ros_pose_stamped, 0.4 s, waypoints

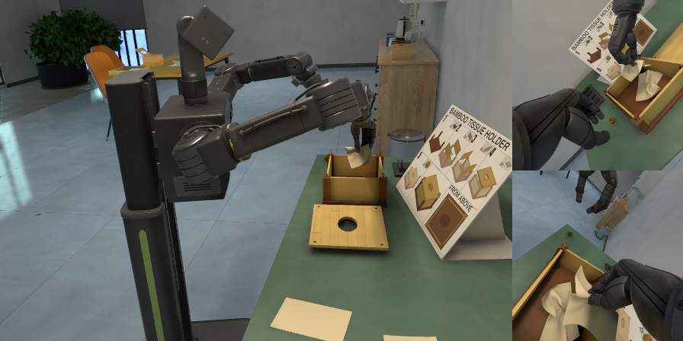R 508 126 154, -1 -1 -100, 45 89 -1, 0, tips 12 32 105, 19 40 105, 2 40 106, -11 38 102, -23 40 92. L 448 310 205, 0 -1 -100, -92 39 0, 20, tips 12 -23 104, 18 -55 106, 3 -56 106, -11 -56 102, -23 -58 92. Base. Camera 191 -1106 592, 0 93 -37, 100 -3 -6
right_pose: {position: {x: 0.5080, y: 0.1262, z: 0.1543}, orientation: {x: -0.234, y: -0.972, z: 0.004, w: 0.004}}
right_gripper: {position: 0.0000}
right_thumb: {thumb_x: 0.0115, thumb_y: 0.0325, thumb_z: 0.1054}
right_index: {index_x: 0.0188, index_y: 0.0405, index_z: 0.1050}
right_middle: {middle_x: 0.0016, middle_y: 0.0400, middle_z: 0.1060}
right_ring: {ring_x: -0.0108, ring_y: 0.0379, ring_z: 0.1024}
right_little: {little_x: -0.0233, little_y: 0.0399, little_z: 0.0921}
left_pose: {position: {x: 0.4484, y: 0.3096, z: 0.2050}, orientation: {x: 0.553, y: -0.833, z: 0.003, w: 0.003}}
left_gripper: {position: 0.0201}
left_thumb: {thumb_x: 0.0122, thumb_y: -0.0228, thumb_z: 0.1043}
left_index: {index_x: 0.0178, index_y: -0.0554, index_z: 0.1056}
left_middle: {middle_x: 0.0031, middle_y: -0.0556, middle_z: 0.1056}
left_ring: {ring_x: -0.0107, ring_y: -0.0559, ring_z: 0.1019}
left_little: {little_x: -0.0233, little_y: -0.0578, little_z: 0.0921}
base: {forward: 0.0000, left: 0.0000, turn_left: 0.000}

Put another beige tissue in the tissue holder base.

right_pose: {position: {x: 0.5101, y: 0.1695, z: 0.1519}, orientation: {x: -0.220, y: -0.975, z: -0.001, w: 0.001}}
right_thumb: {thumb_x: 0.0151, thumb_y: 0.0581, thumb_z: 0.0941}
right_index: {index_x: 0.0159, index_y: 0.0278, index_z: 0.0994}
right_middle: {middle_x: 0.0039, middle_y: 0.0330, middle_z: 0.1014}
right_little: {little_x: -0.0231, little_y: 0.0407, little_z: 0.0921}
left_pose: {position: {x: 0.4483, y: 0.3096, z: 0.2050}, orientation: {x: 0.553, y: -0.833, z: 0.003, w: 0.003}}
left_thumb: {thumb_x: 0.0124, thumb_y: -0.0232, thumb_z: 0.1051}
left_index: {index_x: 0.0178, index_y: -0.0552, index_z: 0.1055}
left_middle: {middle_x: 0.0031, middle_y: -0.0556, middle_z: 0.1059}
left_little: {little_x: -0.0232, little_y: -0.0580, little_z: 0.0921}
